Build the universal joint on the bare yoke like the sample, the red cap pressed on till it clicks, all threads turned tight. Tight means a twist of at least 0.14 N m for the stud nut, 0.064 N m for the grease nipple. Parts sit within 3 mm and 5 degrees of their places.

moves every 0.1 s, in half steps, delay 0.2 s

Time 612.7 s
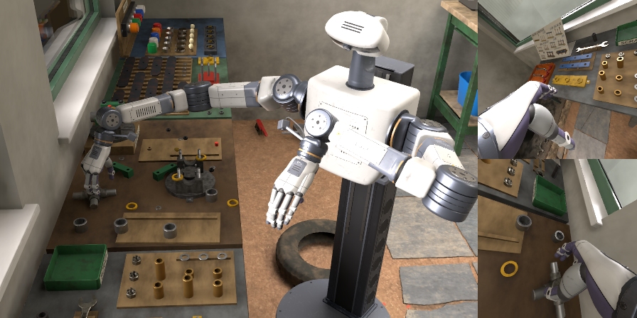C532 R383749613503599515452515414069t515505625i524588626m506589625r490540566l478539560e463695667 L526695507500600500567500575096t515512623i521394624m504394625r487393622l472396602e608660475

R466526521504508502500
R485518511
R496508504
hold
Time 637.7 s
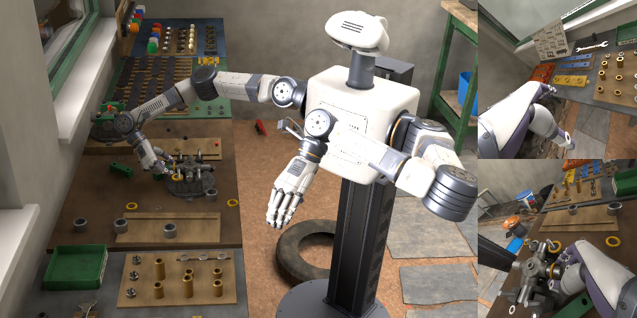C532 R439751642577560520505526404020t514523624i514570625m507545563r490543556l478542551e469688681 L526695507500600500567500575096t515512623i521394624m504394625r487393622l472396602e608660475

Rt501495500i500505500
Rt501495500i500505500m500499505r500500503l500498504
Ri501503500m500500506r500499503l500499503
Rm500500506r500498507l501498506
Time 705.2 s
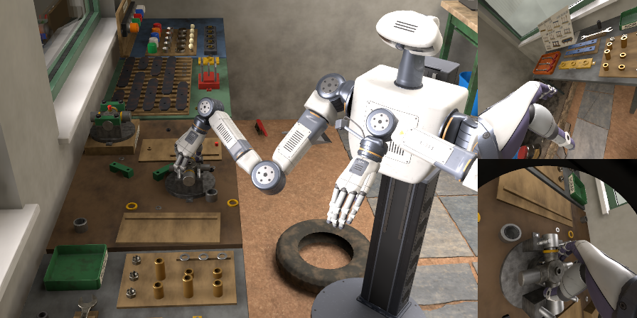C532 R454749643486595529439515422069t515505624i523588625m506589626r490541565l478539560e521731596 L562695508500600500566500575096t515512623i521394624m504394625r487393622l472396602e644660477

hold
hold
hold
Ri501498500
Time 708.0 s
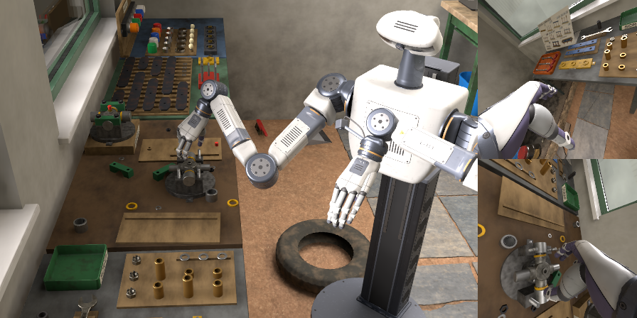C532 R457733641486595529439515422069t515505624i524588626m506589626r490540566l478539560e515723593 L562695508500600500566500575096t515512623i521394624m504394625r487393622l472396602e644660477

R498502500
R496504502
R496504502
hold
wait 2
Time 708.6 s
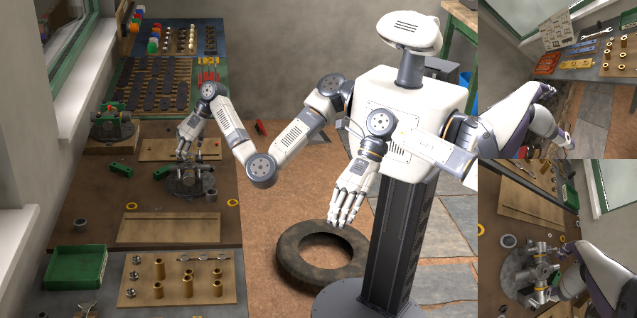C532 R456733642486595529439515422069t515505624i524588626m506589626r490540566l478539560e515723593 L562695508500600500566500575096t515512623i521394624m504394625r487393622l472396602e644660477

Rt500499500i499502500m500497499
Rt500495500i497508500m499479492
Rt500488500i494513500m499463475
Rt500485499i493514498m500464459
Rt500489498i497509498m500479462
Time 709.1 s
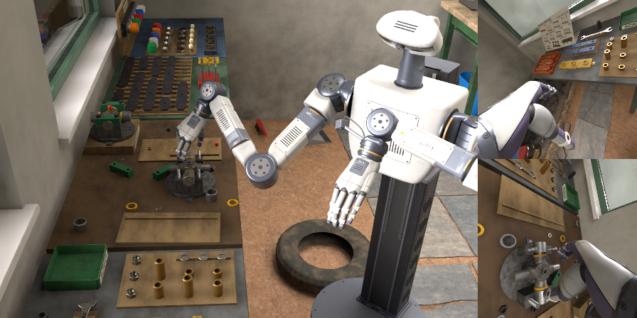C532 R456734642486595529439515422067t515501625i521594626m506573620r490540566l478539560e515724593 L562695508500600500566500575096t515512623i521394624m504394625r487393622l472396602e645660477

Ri497504499m501493477
hold
Rm500499496
Rm500500498
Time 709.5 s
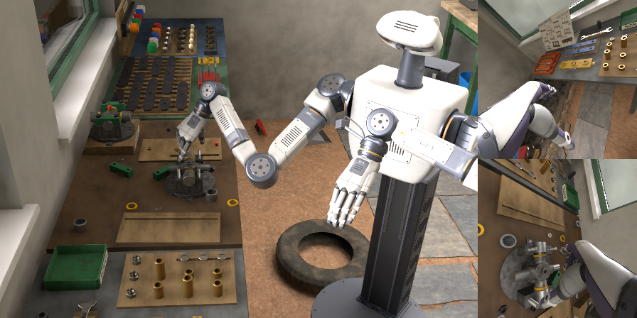C532 R456733642486595529439515422072t515488623i516605624m506544577r490540566l478539560e515724593 L562695508500600500566500575096t515512623i521394624m504394625r487393622l472396602e645660477

hold
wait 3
R488500493500508500500t500515502i500484501
R473500484498518500500t500517499i500481497
R454500470494532498500t500515497i500484493
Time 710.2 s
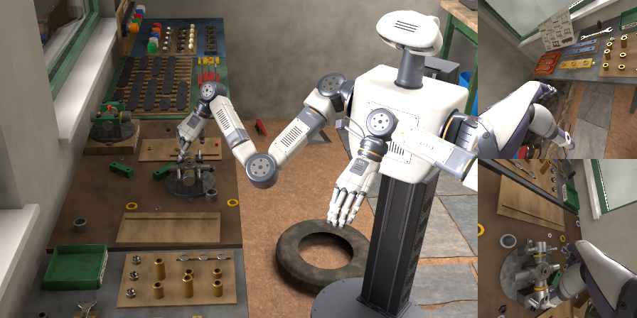C532 R456734641486595529438515423071t515488623i515605624m506544574r490540566l478539560e515723593 L562695508500600500566500575096t515512623i521394624m504394625r487393622l472396602e644660477

R437500459490542497500t500510491i501487484
R427498454490550499500t501511484i500494490
R425498454490552499500t500506489i500497492
R425498452490554501500t500504492i500499497e496462472
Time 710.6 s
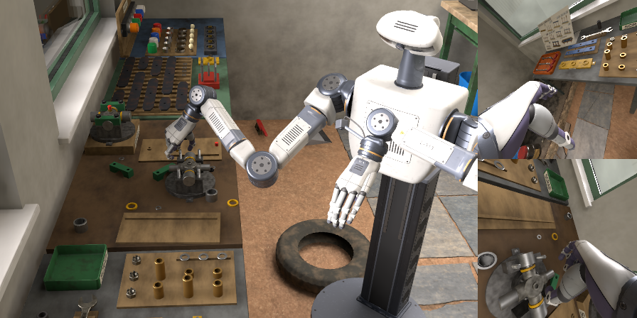C532 R445734635496596526421513440037t515510618i516579612m506544574r490540566l478539560e515719589 L562695508500600500566500575096t515512623i521394624m504394625r487393622l472396602e644660477

R425500452490554503500t499502500i500498499e494462477
R425502452490554503500t500508499i501493498m500500498r500501498l501500498
R429508456490554505500t500501499i500499500m500500501r500501500l501500500
R437526463489554507500t501499498i500502500m500500501r500500501
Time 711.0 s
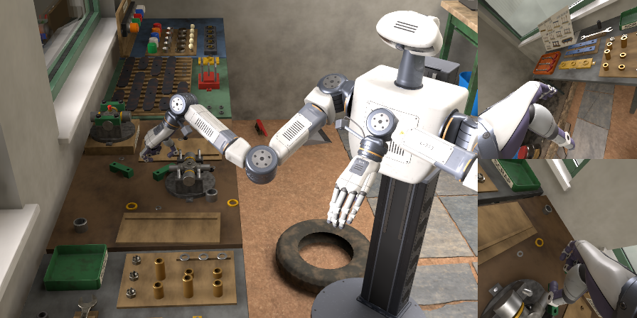C532 R430734624505598519404510474030t515516608i516577608m506544574r490540566l478539560e514711583 L562695508500600500566500575096t515512623i521394624m504394625r487393622l472396602e644660477

R446544468489554507500
R454562472491554507500
R460572477491554507500
R463578479493554510500
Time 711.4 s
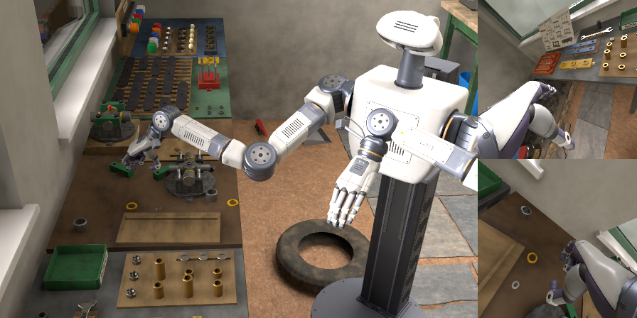C532 R417740616507599509401505513029t516517607i516577608m506544574r490540566l479539560e513708583 L562695508500600500566500575096t515512623i521394624m504394625r487393622l472396602e644660477

R465576479493552510500
R469570480493544510500
R477562486495534508500
R487544491498522506500
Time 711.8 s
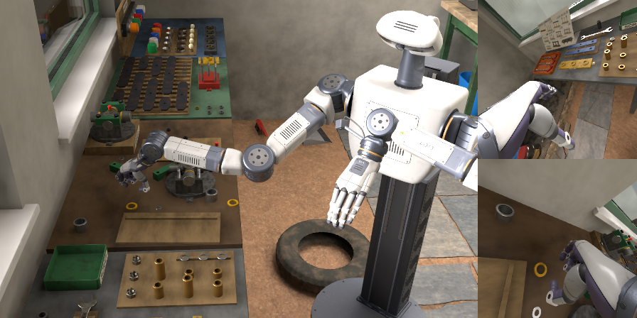C532 R409756611503600502413502549029t516517607i516578608m506544574r490540566l479539560e512712586 L562695508500600500566500575096t515512623i521394624m504394625r487393622l472396602e645660477

R494526496
R500512498
hold
R500500500
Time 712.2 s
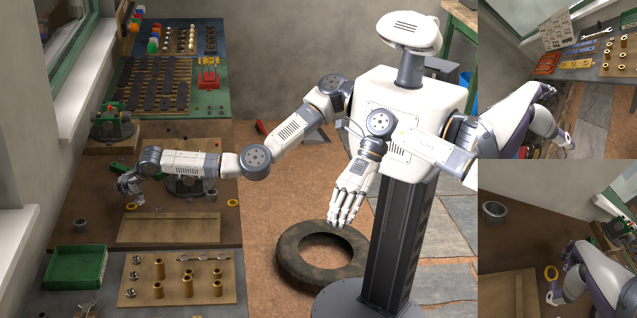C532 R407765610500600500420500560029t516517607i516578608m506544574r490540566l479539560e510714591 L562695508500600500566500575096t515512623i521394624m504394625r487393622l472396602e645660477

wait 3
R500500500500502500500
hold
hold
R502512500
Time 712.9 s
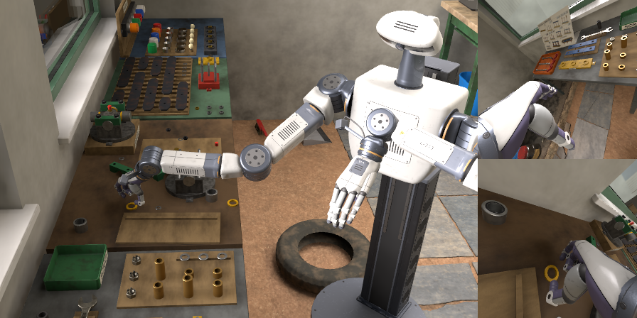C532 R407765610500600500420500560029t516517607i516578608m506544574r490540566l479539560e510714591 L562695508500600500566500575096t515512623i521394624m504394625r487393622l472396602e644660477

R504524500500498498500
R502530502
R500526502
R500520500
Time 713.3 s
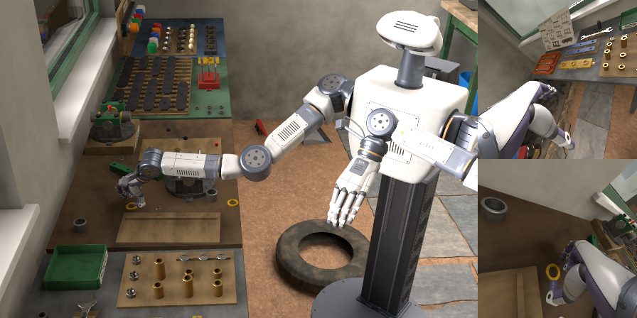C532 R407768609500600500420500560029t516517607i516578608m506544574r490540566l479539560e510715592 L562695508500600500566500575096t515512623i521394624m504394625r487393622l472396602e644660477

R502514498
hold
hold
R500504500
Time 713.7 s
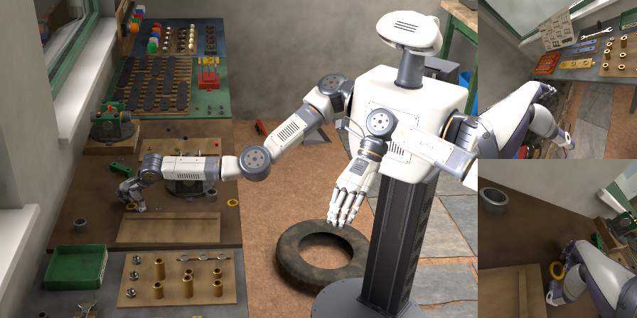C532 R407772610500600500420500560029t516517607i516577607m506544574r490540566l479539560e510717593 L562695508500600500566500575096t515512623i521394624m504394625r487393622l472396602e644660477

hold
Rt500505500i500495501
hold
Ri500495500
Rt501503500i501495500
Ri501495500
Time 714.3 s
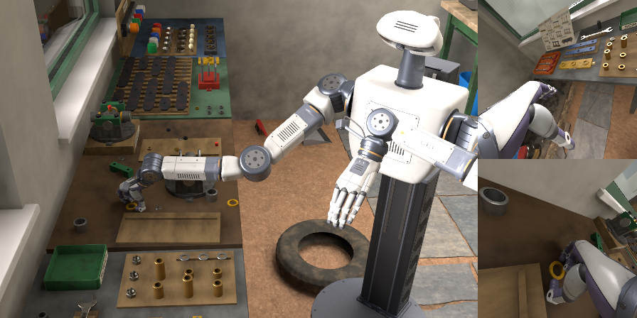C532 R407772610500600500420500560024t516520607i516574608m506544574r490540566l479539560e510717593 L562695508500600500566500575096t515512623i521394624m504394625r487393622l472396602e644660477

Rt500499500i500500501
Rt500503499i501496499m500500499r500500499l500500499
Rt500509497i501490496m500500497r500500497l500500497
R500504498t501514495i502486494
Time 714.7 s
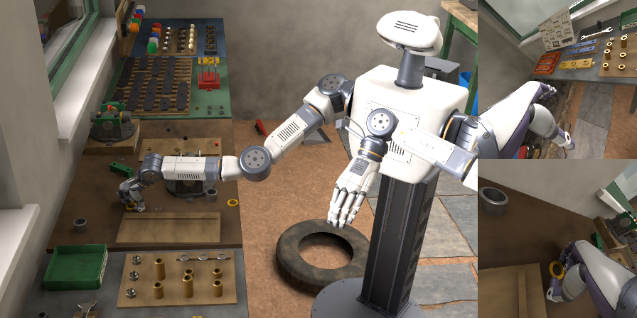C532 R407772610500600500420500560021t517522607i517571607m506544574r490540566l479539560e510717593 L562695508500600500566500575096t515512623i521394624m504394625r487393622l472396602e644660477

Rt501513496m500500497r500500497l501500497
Rt502515495i503485494m500500497r500500497
Rt501515495m500500497r500500497l501500498
Ri503484494m500500497r500500497l500500498
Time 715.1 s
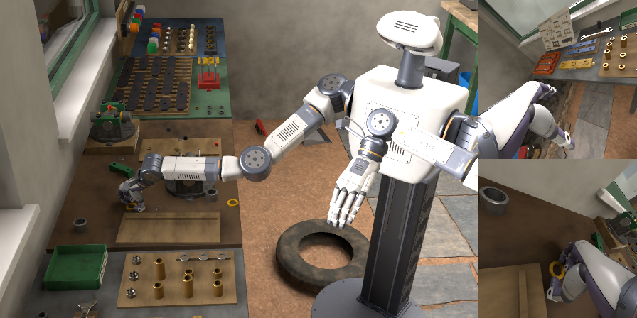C532 R407772610500600500420500560019t517523606i517570607m506544571r490540563l479539557e510717593 L562695508500600500566500575096t515512623i521394624m504394625r487393622l472396602e644660477

Rm500500497r500500497l500500498
R500498500
R500490500m500500497r500501498l500501498
R502476502
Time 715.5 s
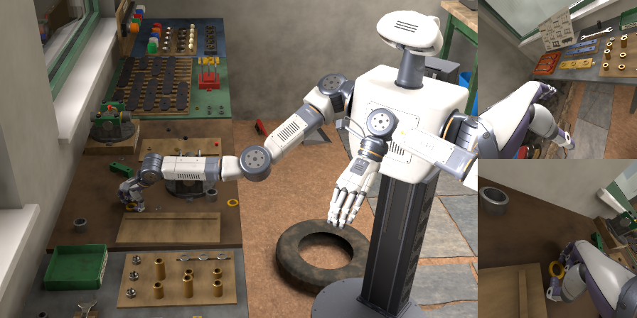C532 R407772610500600500420500560019t517523607i518570607m506544567r491540559l479540554e510717593 L562695508500600500566500575096t515512623i521394624m504394625r487393622l472396602e644660477

R506460506500502500500m500501497e506486480
R517444515500504500500r499501499l500501499e512484469
R530430528500508500500e519486463
R541420539500510500500e523486462
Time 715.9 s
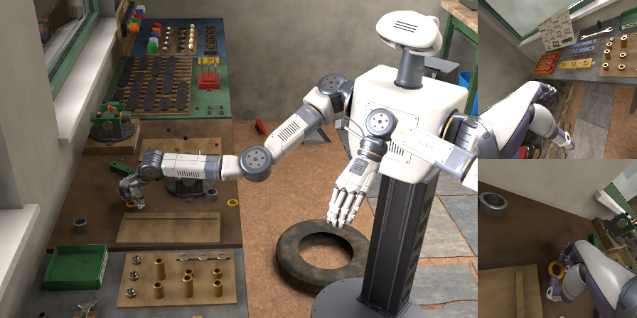C532 R408767610500600500420500560019t517523607i518570608m506544564r491541557l479540552e511715591 L562695508500600500566500575096t515512623i521394624m504394625r487393622l472396602e644660477

R551416546500512500500r500501499
R556422550500514498500
R558434553500514498500
R564456559502512498500
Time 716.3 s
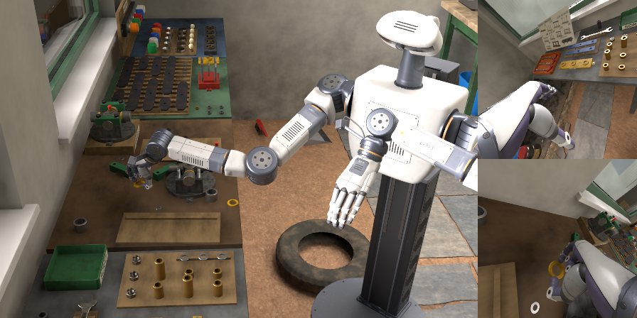C532 R416751618500600500425500566020t517523607i518570608m506545563r490542557l478541551e515712583 L562695508500600500566500575096t515512623i521394624m504394625r487393622l472396602e644660477

R571476568502512500500
R579492574500514498500e522528498
R582498577500514498500e523546512
R581500574500512498500e522560528
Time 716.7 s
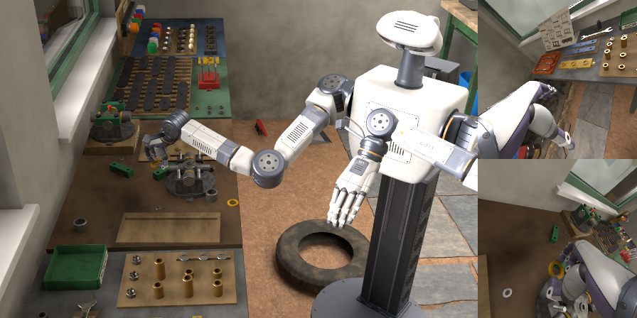C532 R430741631500600500431500573020t517523607i518570608m506545563r490542556l478541551e519713578 L562695508500600500566500575096t515512623i521394624m504394625r487393622l472396602e644660477

R579500572500512500500e518552527
R577500574500512500500
R577502570500512498500
R564506557500510498500
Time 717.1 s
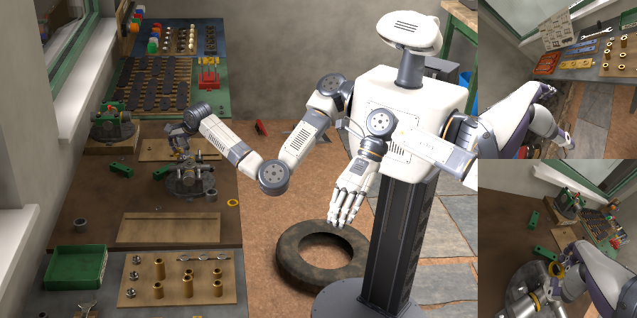C532 R447740646500600500438500579020t517523607i518570608m506545563r490542556l478541551e524723582 L562695508500600500566500575096t515512623i521394624m504394625r487393622l472396602e645660477

R547512542502508498500
R526514524
R511512509500502500500
R502508502
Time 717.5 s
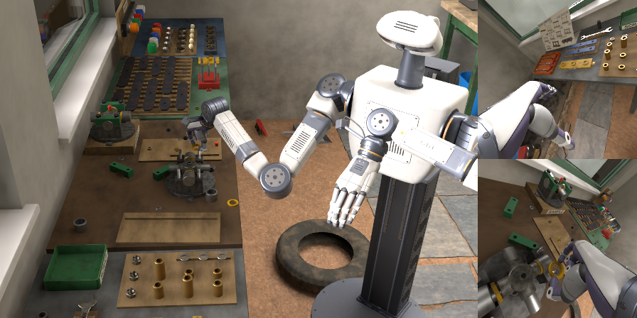C532 R461742659500600500444500583020t517523607i518570608m506545563r490542556l478541551e526728585 L562695508500600500566500575096t515512623i521394624m504394625r487393622l472396602e645660477

hold
hold
hold
hold
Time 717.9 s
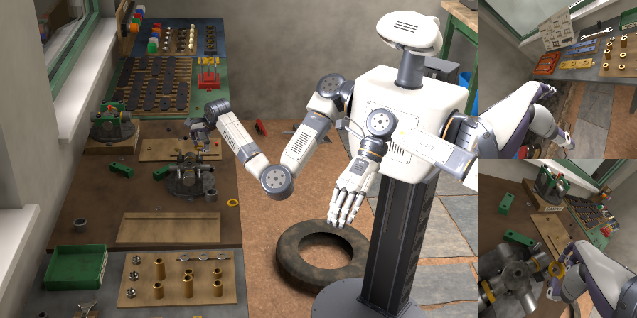C532 R462743660500600500445500584020t517523607i518570608m506545563r490542556l478541551e527729585 L562695508500600500566500575096t515512623i521394624m504394625r487393622l472396602e645660477

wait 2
R502504500e506510506
R504510502502500500500e513522513
R504520502e520534522
R504530502e526540528
R502536500e530544532
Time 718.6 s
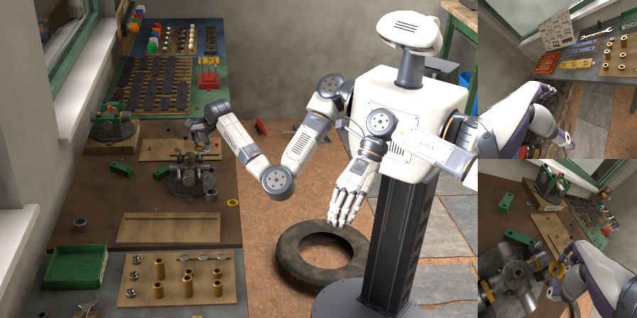C532 R463744660500600500445500584020t517523607i518570608m506545563r490542556l478541551e528731587 L562695508500600500566500575096t515512623i521394624m504394625r487393622l472396602e644660477

R502536500e528542532
R502526500e522530528
R502514500e514520521
Re507510511
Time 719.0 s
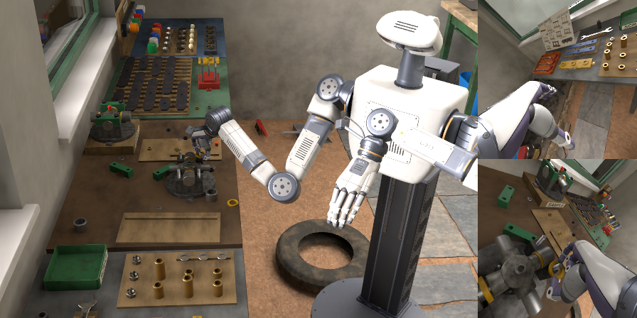C532 R463751661501600501445500584020t517523607i518570608m506545563r490542556l478541551e534740593 L562695508500600500566500575096t515512623i521394624m504394625r487393622l472396602e644660477

hold
R500500500
hold
Rt500512496i501488495r500501500
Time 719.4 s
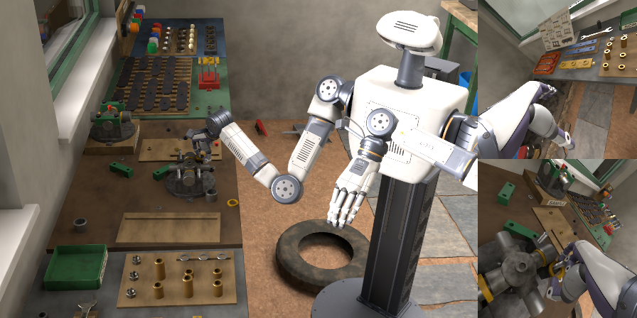C532 R464753660500600501445500584020t517523607i518570608m506545563r490542556l478541551e536742596 L562695508500600500566500575096t515512623i521394624m504394625r487393622l472396602e645660477

Rt500504499i500496499
Rt500499500i500501500r500499500
Rt500496500i501503500r500499500
Rt499495500i500505500
Rt498495500i499506500m500499505r500500503l500500503
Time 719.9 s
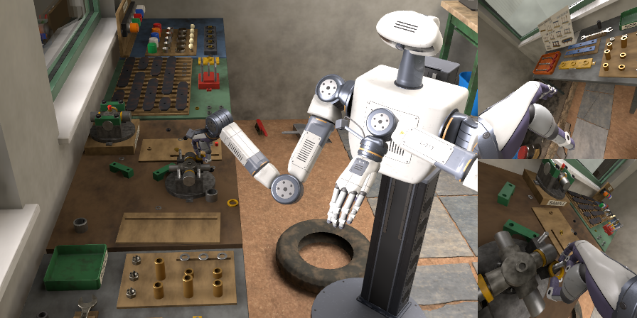C532 R464753660500600501445500584020t517522607i517570608m506545563r490542556l478541551e536742596 L562695508500600500566500575096t515512623i521394624m504394625r487393622l472396602e644660477

Rt499498500i499503500m500499506r500499504l500499503
Rm500500506r500499507l501498506
Rm500500506
Rm500500505r500500504l500500503
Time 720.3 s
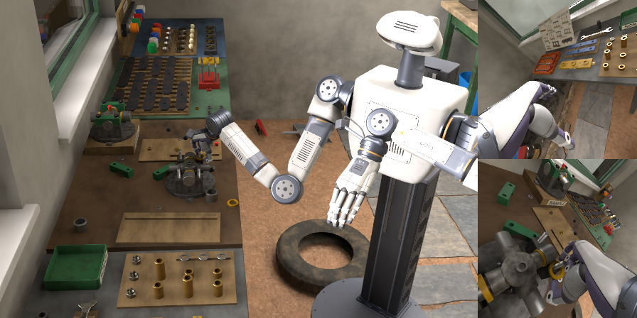C532 R464753661500600501445500584028t516517607i517576608m506544567r490541559l478541553e536742596 L562695508500600500566500575096t515512623i521394624m504394625r487393622l472396602e644660477

Rl500500502
Rm500500502r500500502
hold
R500498500t500499500i500501500l500500501
